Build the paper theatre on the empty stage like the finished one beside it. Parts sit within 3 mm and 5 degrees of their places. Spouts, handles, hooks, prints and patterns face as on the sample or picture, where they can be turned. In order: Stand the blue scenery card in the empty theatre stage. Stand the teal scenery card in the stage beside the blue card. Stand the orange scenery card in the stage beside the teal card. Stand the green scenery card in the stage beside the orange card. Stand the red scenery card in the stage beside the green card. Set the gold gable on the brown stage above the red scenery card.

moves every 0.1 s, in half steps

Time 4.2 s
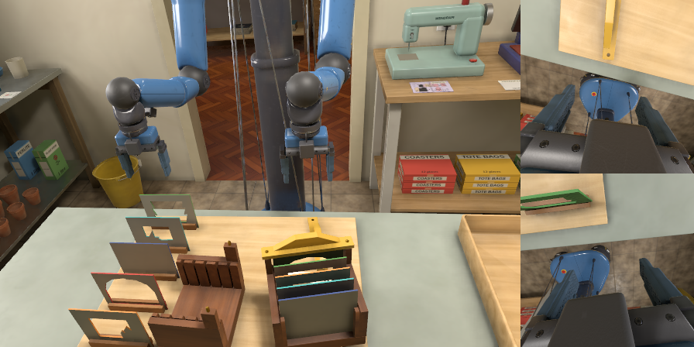C535 R409642465500600500400500507094e437606537 L514642444500600500400500507094e540602516

R500500500500500500460
R500496500498496501460 L509500501500496500500
R501492497496490499460 L526498501500488500500
R506486493493482498460 L550498503500482500500
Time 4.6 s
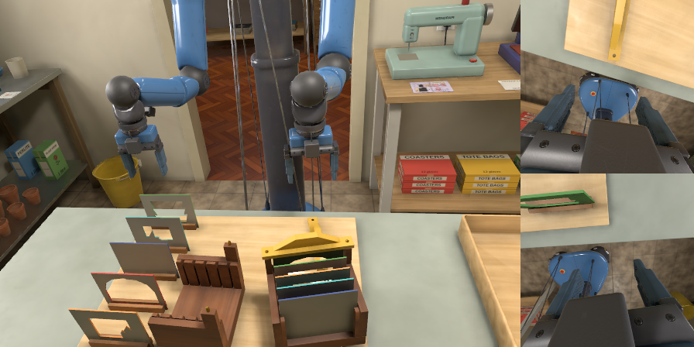C535 R409641465500600498400500502070e437607537 L518642444500600500400500501094e541603517

R512482491490476497460 L574500505500480500500
R518480485490472495460 L592500507500478500500
R522478479488468491466 L602500505500476500500
R525478476486466492500 L604502505500474500500
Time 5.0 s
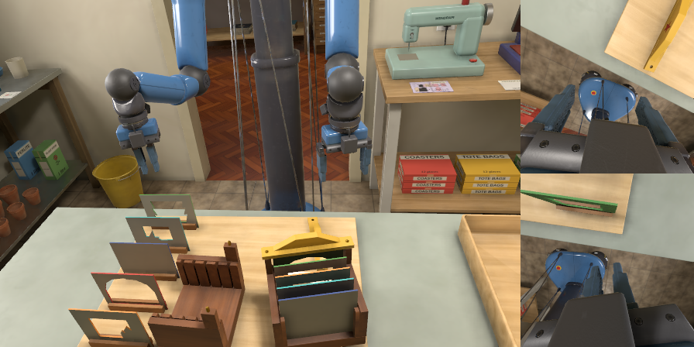C535 R413636461506599490402504479014e437606537 L538642445499600500401499483094e547604521

R527482475486466492500 L604502505499474498500
R528484473486468492500 L605500507499474498500
R530486472486468490500 L605500507499476498500
R532488471486466490500 L605500507500476500500
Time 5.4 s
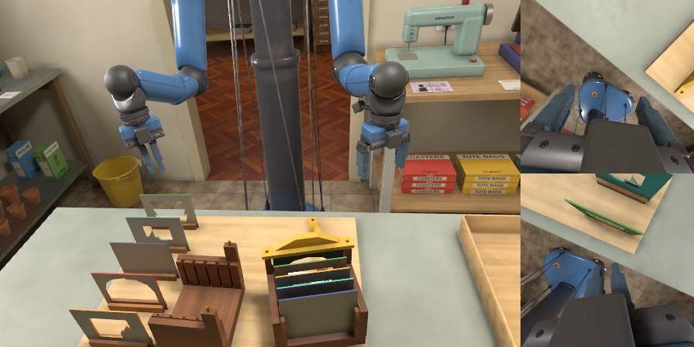C535 R420633455516597482411506454014e436606535 L562642446500600500406500465094e553605523

R531490469486468490500 L604498505500474500500
R532490471486468490500 L604498505501474497500
R532492471488468490500 L604498505501474497500
R532492471488468490500 L598498505500476500500
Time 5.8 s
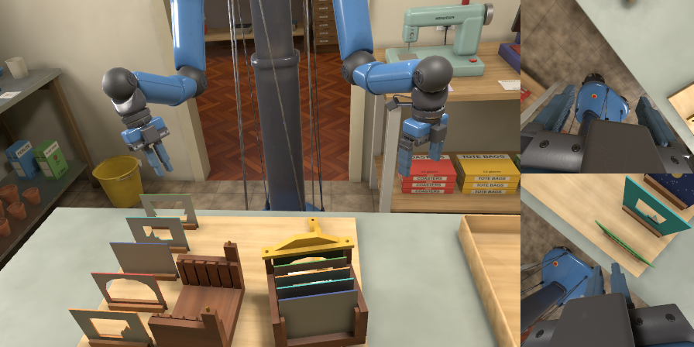C535 R427631448528593478426507433014e436605532 L585642447500600500415500447094e560604521

R530492472488466490500 L591498505500478500500
R530494476488466490500 L572500504501480497500
R528494477488468490500 L548500502499482498500
R523494481490470489500 L524500502499488498500
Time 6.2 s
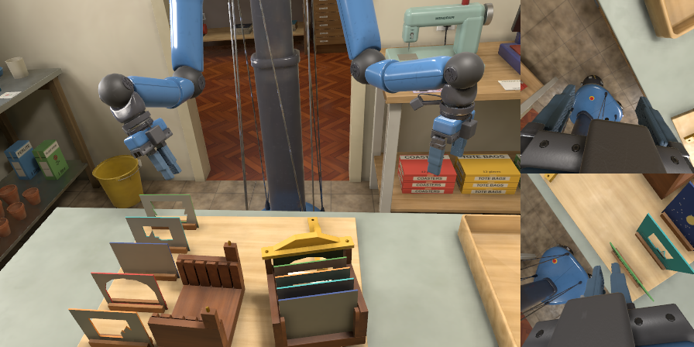C535 R434630443541589479446505416014e434604527 L598642447500600500424500435094e566603518

R517494488490472489500 L509498501
R511498494493478492500
R506500498495484493500 L498498501500500500500
R504498499498490494500
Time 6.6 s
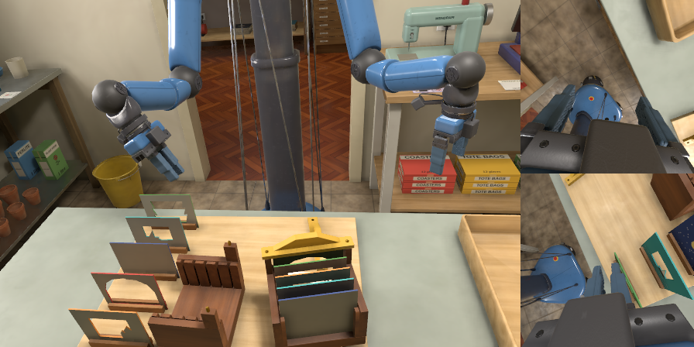C535 R436630441550585481460503408014e433602524 L599642447500600500425500434094e566602518

R502498499499496498500
hold
hold
hold
L500500500 B502497502
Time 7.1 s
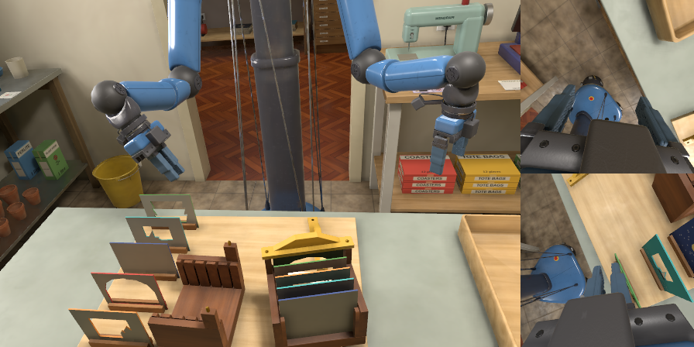C535 R436629441550585482461503408014e433602524 L599642447500600500425500434094e566602518

B507488508
R498500501 B514477517
B520466525
B526457530
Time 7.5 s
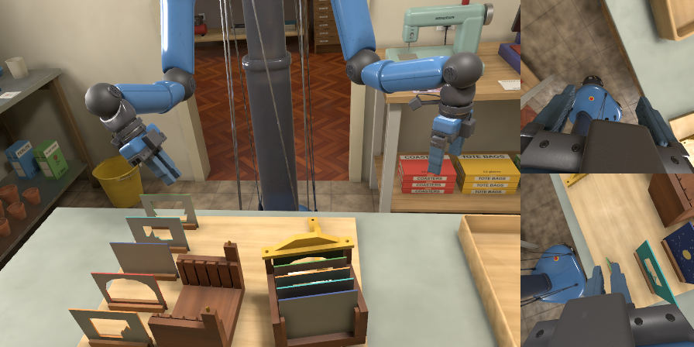C535 R434629434550585484465503406014e426602516 L597642448500600500428499431094e559602516

B530451534
B532448537
B532448539
B531450538
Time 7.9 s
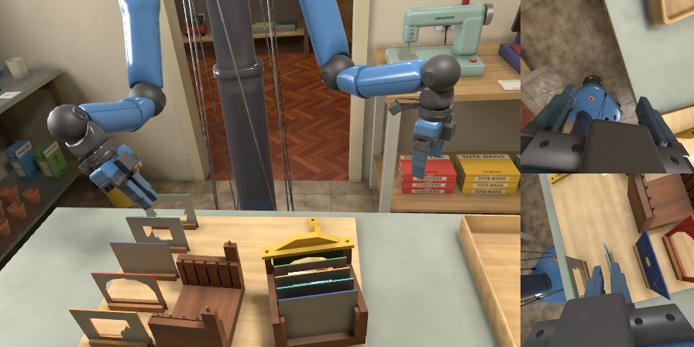C535 R425630414553585490476504403014e409602496 L585642446500600500436500423094e542602510

B528455534
B524461529
B518470522
B512480515
